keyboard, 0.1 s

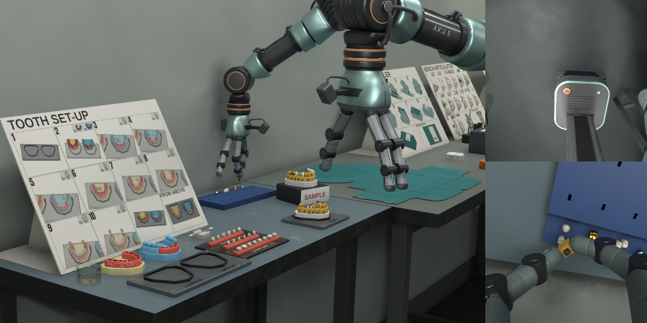R -4 422 2037, 0 100 -2, -34 -2 -94, 52, tips 0 -12 144, 12 12 144, -12 102 129. L 174 233 1149, 0 100 0, -56 0 83, 126, tips 0 75 145, 12 -74 147, -12 -74 147. Base. Camera 1293, 0 19 98, 100 -2 0

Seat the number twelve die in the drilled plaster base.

R> d2 r3 s2 q1 x15
